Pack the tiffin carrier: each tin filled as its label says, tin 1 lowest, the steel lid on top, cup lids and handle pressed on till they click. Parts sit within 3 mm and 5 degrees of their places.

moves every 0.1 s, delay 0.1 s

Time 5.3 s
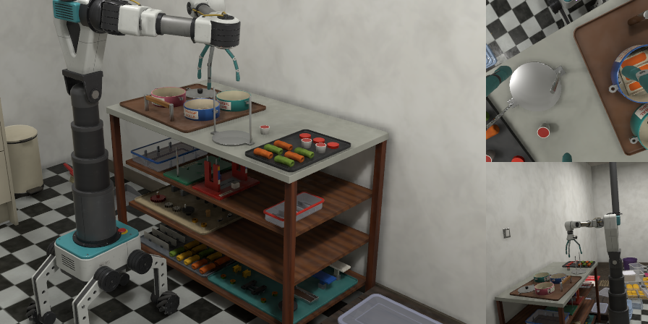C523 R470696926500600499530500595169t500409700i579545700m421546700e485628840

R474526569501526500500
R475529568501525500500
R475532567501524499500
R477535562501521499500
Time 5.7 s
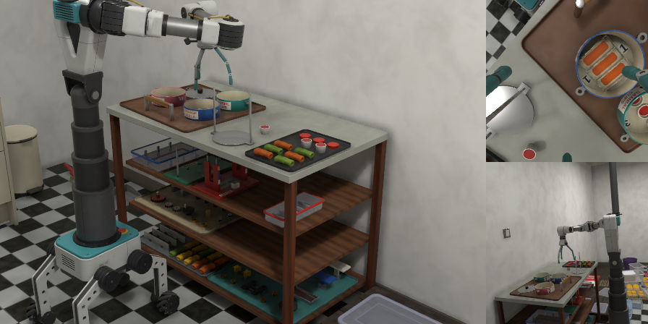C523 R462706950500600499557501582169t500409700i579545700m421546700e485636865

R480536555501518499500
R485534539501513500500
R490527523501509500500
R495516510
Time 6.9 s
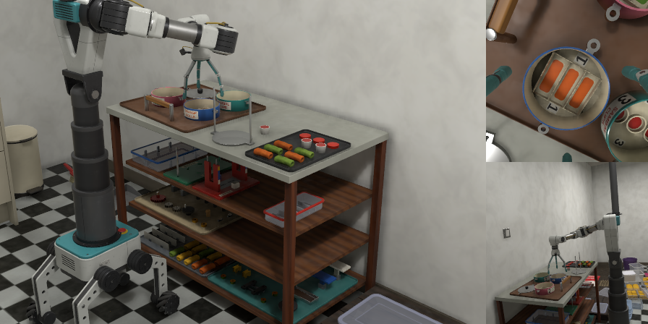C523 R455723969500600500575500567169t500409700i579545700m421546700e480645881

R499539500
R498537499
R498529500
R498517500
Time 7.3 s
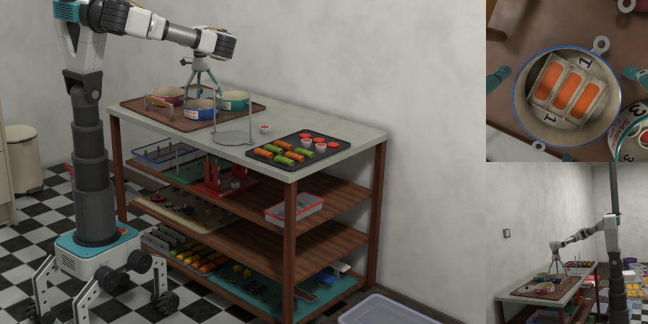C523 R455736969500600499575500567169t500409700i579545700m421546700e478651881

hold
hold
Rt500502500i498499500m502499500
Rt500508500i493496500m507496500
Rt500511500i490494500m510494500
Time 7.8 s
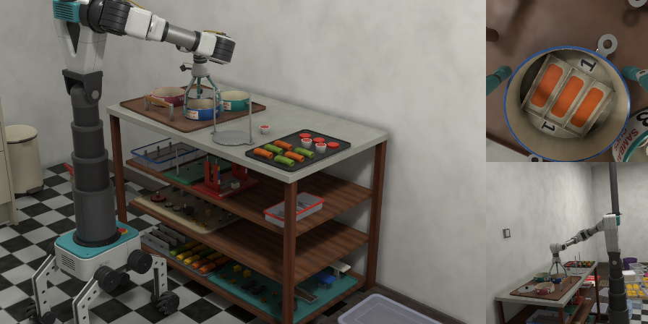C523 R455739969500600500575500567167t500410700i577545700m422545700e477653881

Rt500511500i490494500m510494500
Rt500501501i498499501m502498501
Rt500506502i490494503m510494503
R499498500t500513503i481489504m519489504
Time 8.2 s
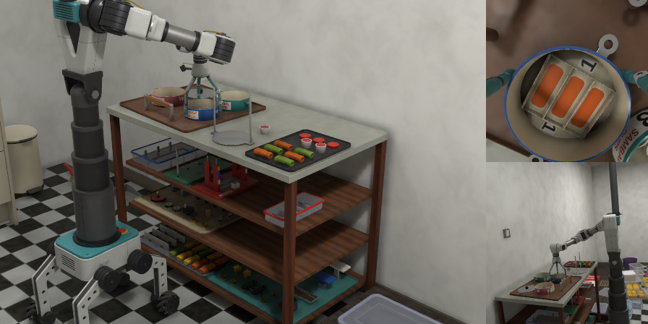C523 R455739969500600500575500567153t500417700i571541700m428541700e477653881

Rt500515503i480489504m521488504
Ri481489503
Rt500514502
hold
Rt500513502i480489503
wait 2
R499489500
R499477499500499500500
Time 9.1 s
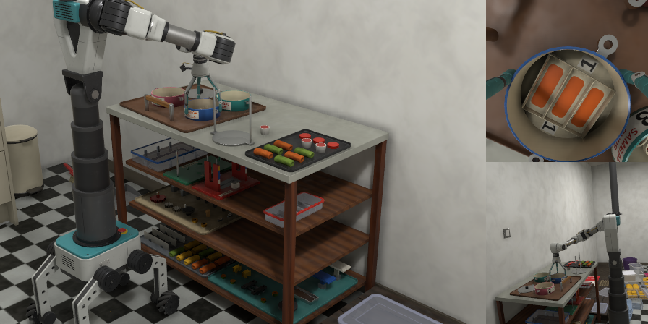C523 R455738969500600500575500567150t500419700i570541701m429541700e477652881

R501457497e509479495
R502442492500498500500e512471491
R506430486500498500500e514466484
R509428477500497500500e514465477
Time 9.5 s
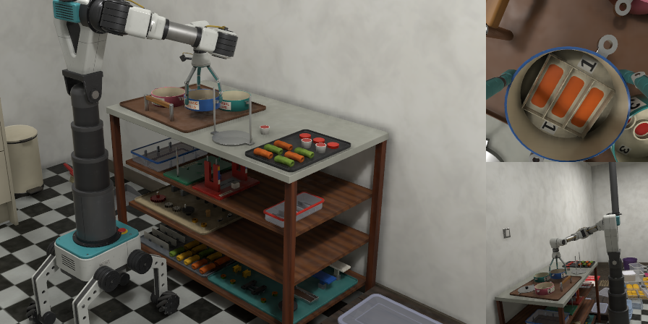C523 R456722967500600500573499568150t500419700i570541701m429541700e481644878

R513430468500497500500e514465467
R516435460499497500500
R520441453499497500500
R523447448499497500500
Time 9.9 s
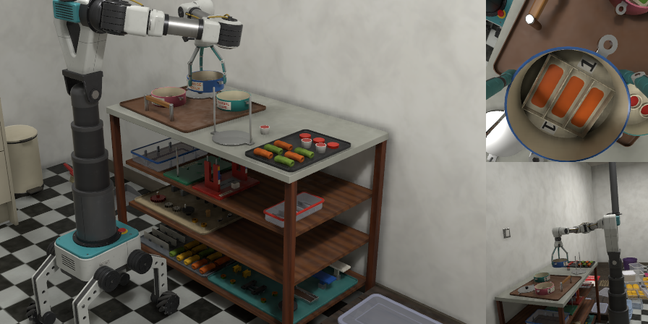C523 R462699954500600501571499571150t500419700i570541701m429541701e485633866

R525454443499497500500
R527460439499496500500
R528468436499496500500
R530474434
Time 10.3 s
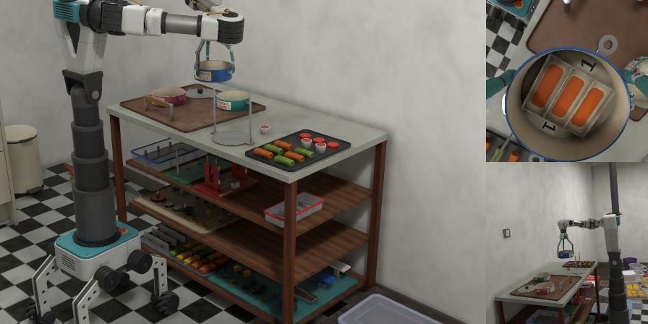C523 R472685934501600501568499574150t500419700i570541701m429541701e486625844

R530482432499497500500
R531488431499497500500
R529499434499497500500
R526508440499498500500
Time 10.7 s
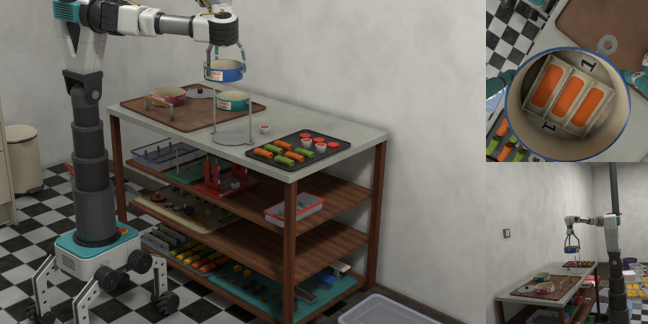C523 R483681911500600501565499576150t500419700i570541701m429541701e480622820

R519515456
R511517474500499500500i480490503
R504512489
hold
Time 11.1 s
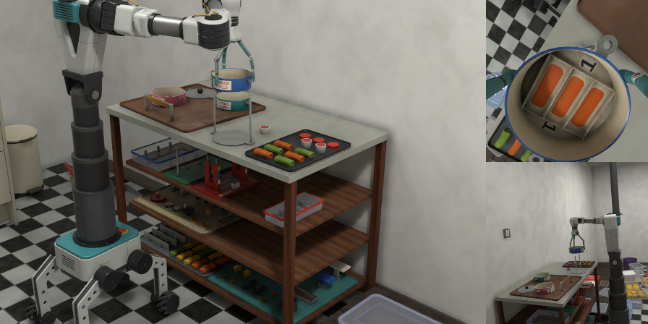C523 R489687899500600501564500577150t500419700i570541701m429541700e475621809

hold
R498498500
hold
R498500500
R498508500
R497518500
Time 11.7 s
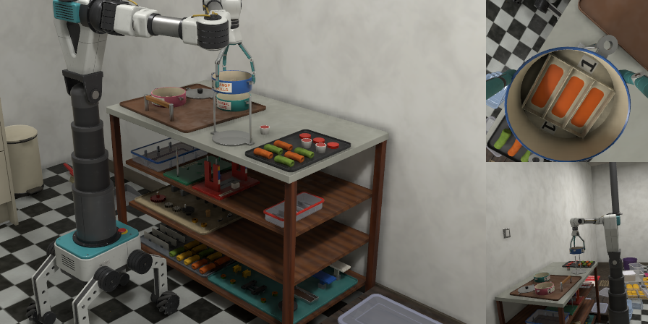C523 R489688899500600500564500577150t500419700i570541701m429541700e474621808

R497527500500500499500
R497530499
R498526500
R498520500
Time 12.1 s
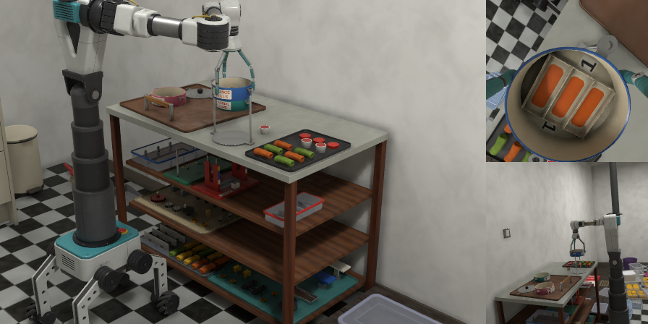C523 R488697899501600500564499577150t500419700i570541701m429541700e474623808

R499511500
hold
hold
hold
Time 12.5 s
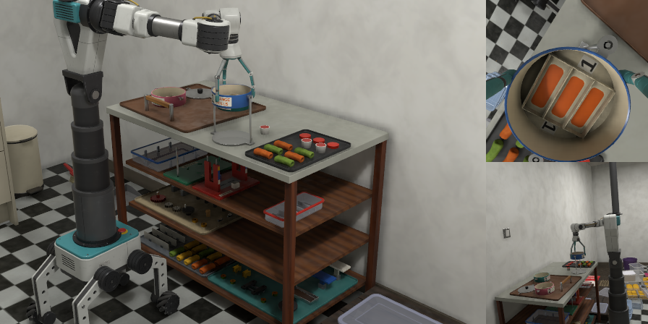C523 R488702899501600500564499577150t500419700i570541701m429541700e474624808

R498507500
R498517500
R498535500
R498548500e501507502
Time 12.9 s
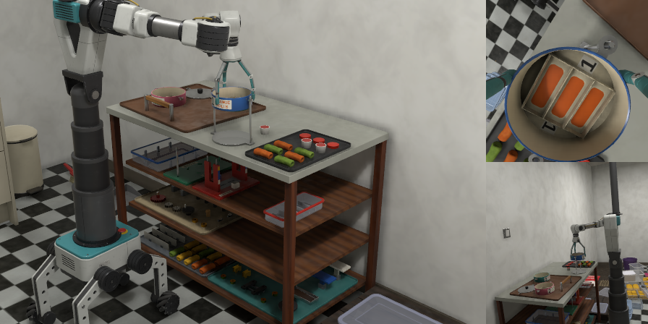C523 R489707899501600500564499577150t500419700i570541701m429541700e474625808

R498559500
R499561500
R499555499
R498544500
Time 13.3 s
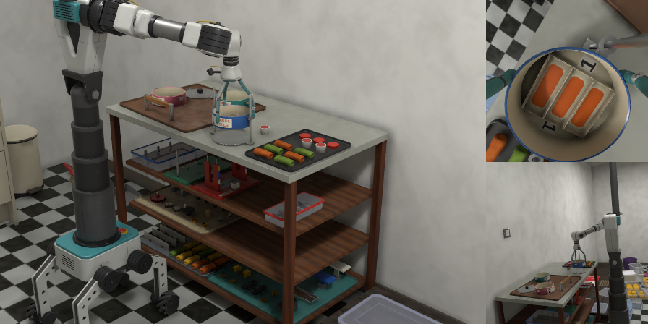C523 R488728899500600500564500577150t500419700i570541701m429541700e476629812

R498531500t499513502i481489503m521489503
R498522500t499510502i486492503m516492503
R498512500t500503501i495497501m505497501
Rt500499500i500501500m499500500
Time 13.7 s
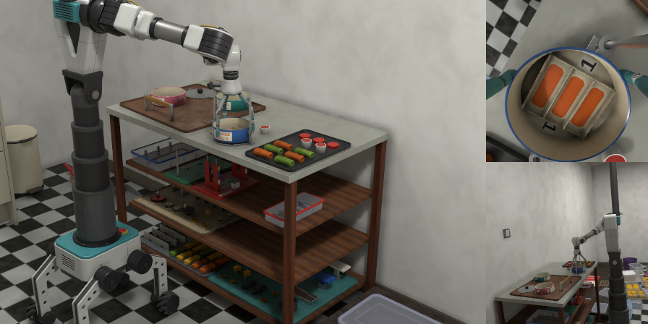C523 R488738899501600500564499577151t500419700i571541701m429542700e476633813

Rt500498500i501501500m498500500
Rt500498500i501501500
Rt500498500i502501500m498501500
Rt500495500i504502500m496502500
Rt500495500i505502500m496502500
Rt500496500
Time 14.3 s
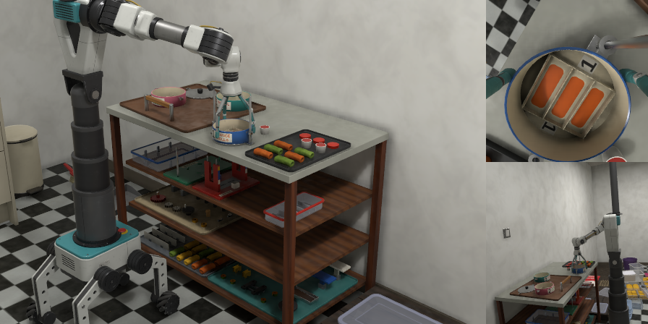C523 R488738899501600500564499577162t500413700i575544700m424544700e476633813

R499499500t500498499i502500499
Ri501500499m499500499
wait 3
R499489500
R500477499
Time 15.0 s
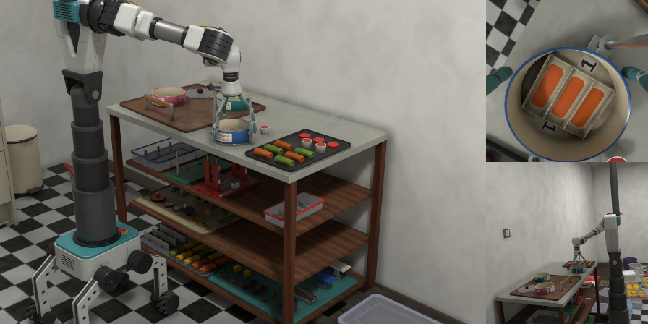C523 R488738899501600500564499577167t500410699i578545699m422545699e476633813

R506460495
R514449489499500501500t500504500i497498500m503498500
R530450479496501504500t500509500i492496500m508496500
R545460469492502507500t500513500i489494500m511494500
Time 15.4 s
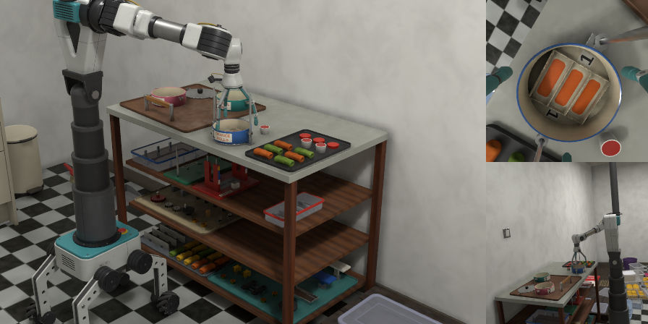C523 R491725897500600500564500577163t500413699i576544699m424544699e474627809

R557476462489503510500t500512500i490494500m511494500
R562489460488504511500t500512500i490494500m511494500e510500518
R563501459487504512500t500513500i489494500m511494500
R562509459486504512500t500513500i489494500m511494500
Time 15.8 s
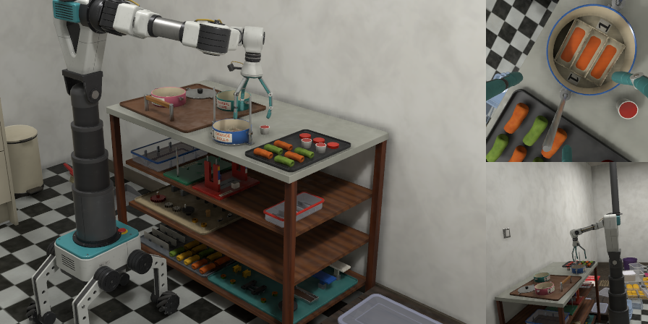C523 R510717883489599488566516573130t500429699i562536699m438536699e477627813

R559516461487503511500t500512500i489494500m511494500
R553521464489503509500t500502500i497498500m503498500
R538522473491502506500t500508500i491494500m509494500
R524519481494501503500t500503500i497498500m503498500
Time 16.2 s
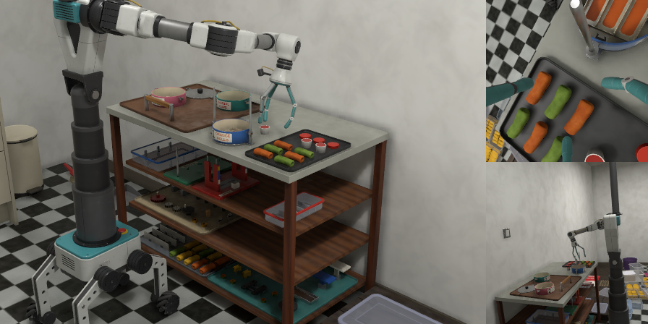C523 R530723870474594476565535567107t500440699i552530699m448530699e482632828

R510512490t500506500i494496500m506496500
R503505496t500499500i501500500m499500500
hold
Rt500499500i501501500
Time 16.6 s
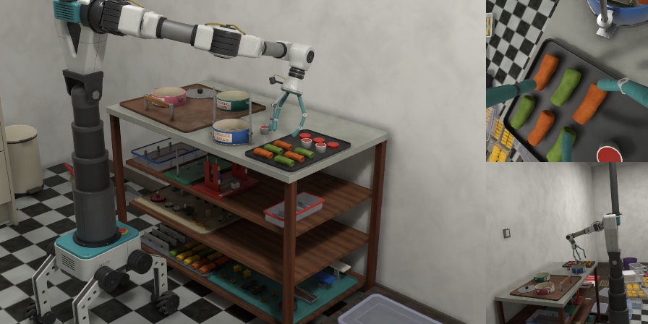C523 R534727866472592473565539566096t500445699i547527699m453527699e483634832

hold
R499500500
R498507500500501500500
R498516500500502500500
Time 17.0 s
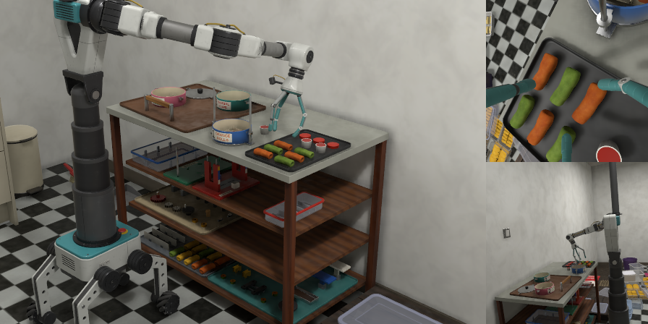C523 R534727866473592472565539566098t500445699i548528699m452527699e483634832

R498525501
R498529500500502500500
R498527500
R498522500500501499500t500503500i497499500m503499500e501510513
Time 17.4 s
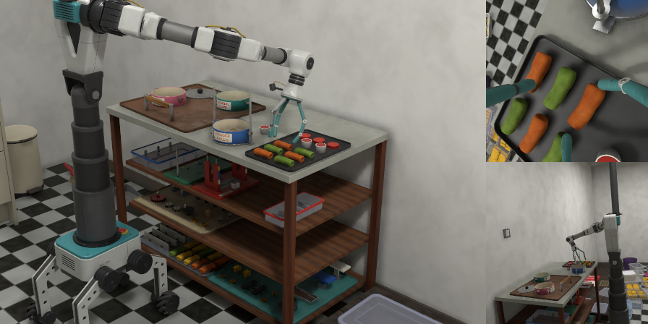C523 R534736866471592473566539564098t500445699i548528699m452527699e483639835

R499513501t500505500i496497500m505498500
R499506501t500505500i496497500
Rt500505500i496497500m505497500
R499499501t500505500i495498500m504497500
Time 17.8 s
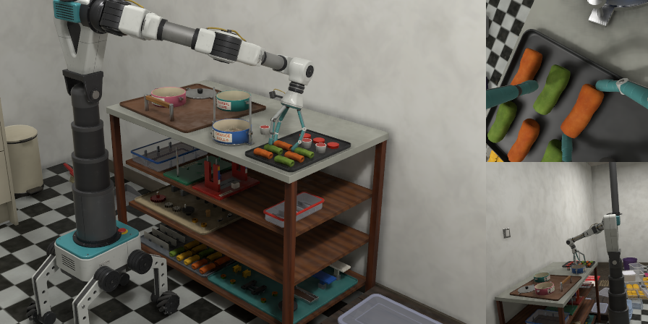C523 R534741867472592473567539564089t500450699i545525699m456525699e483640837

R499499501t500502500i497499500m503498500
Rt500503500i495498500m504498500
R499499501t500501500i499500500m501500500
Rt500503500i496498500m504498500
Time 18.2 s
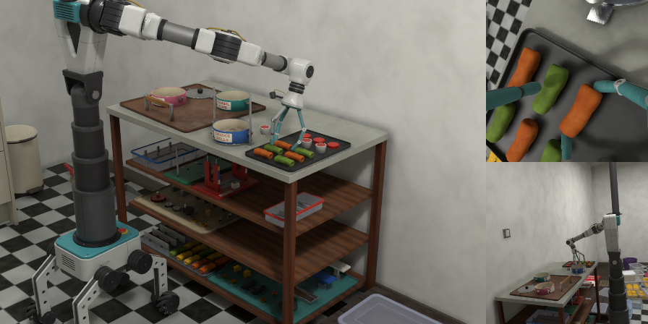C523 R535741867472592473567539564082t500454699i542523700m459523699e483640838

Rt500500501i498500500m502500500
Rt500499500
Rt500499500i497500500
Rm502501500
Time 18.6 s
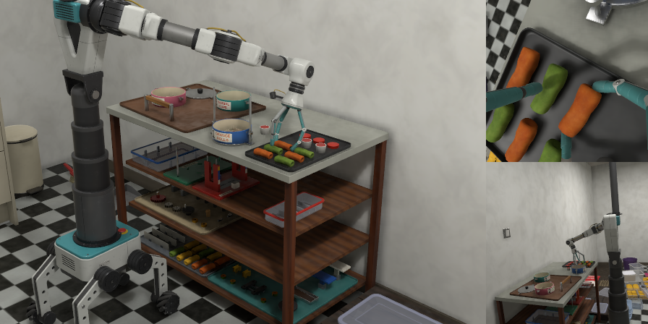C523 R535741867472592473567539564081t500454700i541523700m459523700e483640838

hold
Ri497500500m503500500
R498496500m503500500
R498487500i496500500
R498475500m503500500
R497456500500499500500
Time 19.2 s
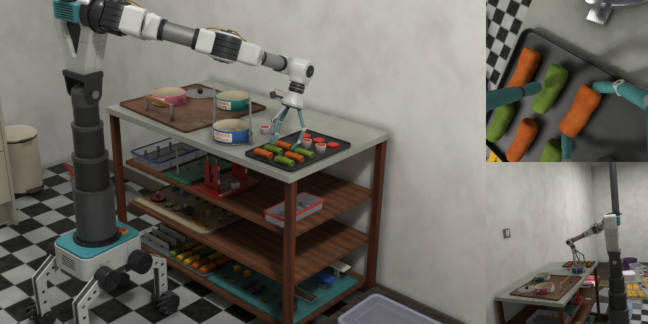C523 R535740867472592473567539564081t500454700i540523700m459523700e483639836

R495441501m504500500
R492428502500498500500
R487423504500498500500i497499499m504499500e500473483
R481422507499497500500
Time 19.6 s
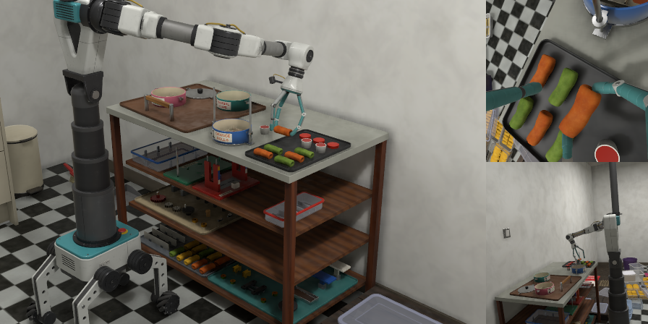C523 R533720868473592473566538565080t500454700i540524700m460524700e482631829

R474423510499497501500
R464429513499497501500
R455435516500497501500i497499500
R444447520500497501500m503499499
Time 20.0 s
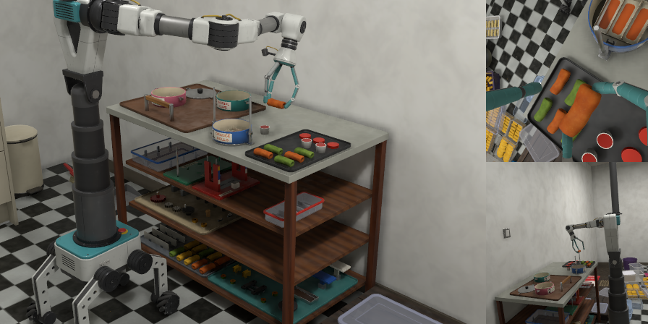C523 R525695871474592471563539567080t500454700i540523699m460523700e481623822

R436459524500497501500e496486487
R430476527e497488491
R427490528500498501500m503499500
R427504527500498501500
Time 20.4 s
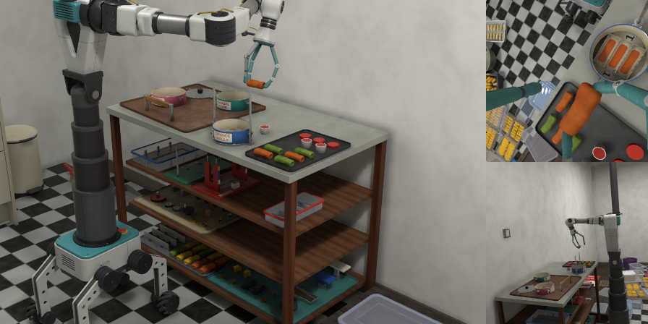C523 R504682879476592471561538569079t500454700i540523699m460523699e479619818

R432513525500498501500
R447517520
R464516514
R480510507m503499500
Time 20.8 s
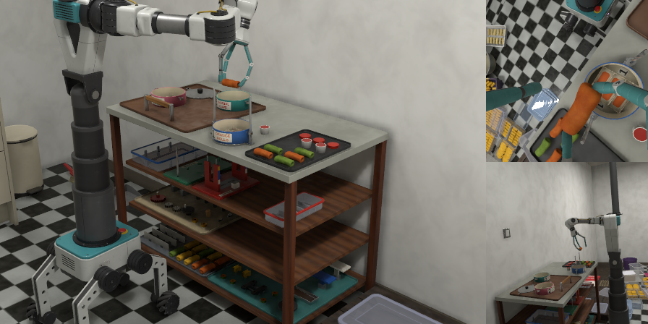C523 R483686887476592470559539571079t500454700i540523699m460523699e480620819

hold
hold
hold
R499499500
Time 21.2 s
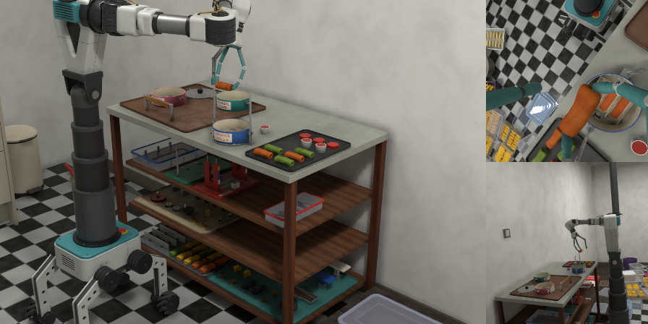C523 R479688888475592470559539571079t500454700i540523699m460523700e480621820

R499501500
R499508500i496499501
R498518500
R498535500
R499550500500499500500
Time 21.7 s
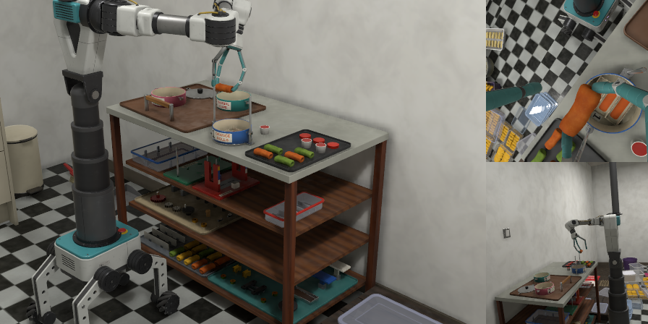C523 R479692888475592470559539571079t500454700i540523700m460523700e480622820

R499562500i497499499
R499568500
R498570500e501519507
R498567499e502517511
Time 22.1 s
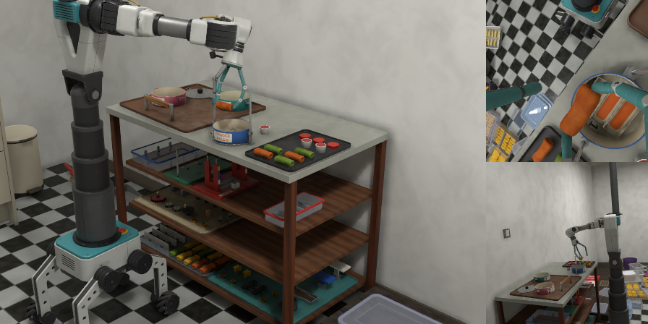C523 R480714888475592469558540571079t500454700i539523700m460523700e480628822

R498557500
R499545500
R499532500
R499522499t500497500i500501499m501501499
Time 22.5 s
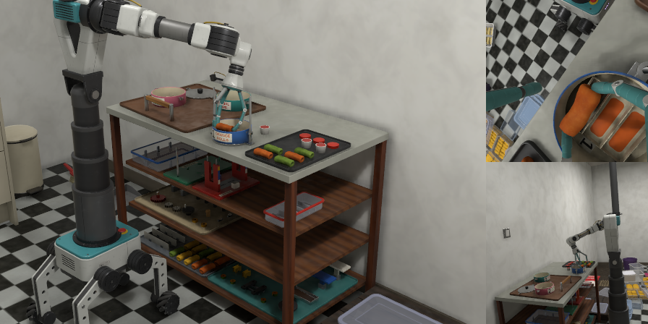C523 R480733888475592469558540571079t500454700i539523700m460523700e481633826

R498512499t500493500i505504499m496504499
R497505499i506504499m495504499
R497500499i505503500m496503500
R497498498i503502500m497502500
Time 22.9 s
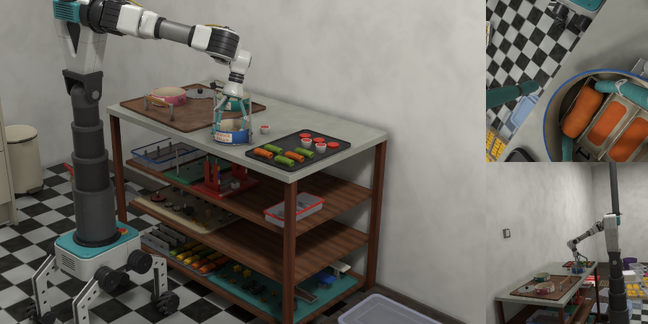C523 R479738888475592470559539571092t500447700i545526699m456526699e481635826

Ri501500501m498500501
Rm499500501
hold
hold
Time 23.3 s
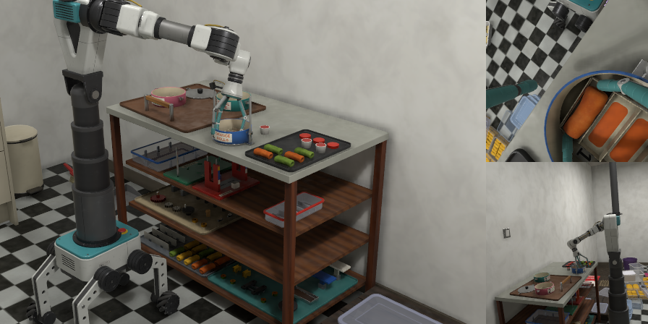C523 R479738887476592470559539571094t500447700i546527700m454527700e481634826

R498489500m499500500
R498477500
R499457500
R499442500
